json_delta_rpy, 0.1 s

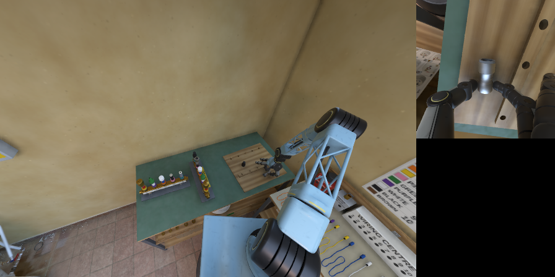R 651 -282 40, 4 3 -100, 80 60 5, 31, tips 0 -29 176, 30 120 162, 0 25 178, -30 120 162. Base. Head 3 47. Camera 20 207 1103, 68 4 -73, 5 -100 0

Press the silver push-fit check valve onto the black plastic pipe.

{"arm": {"position": {"x": -1.6, "y": 1.4, "z": 4.0}, "grip": 0.19}}
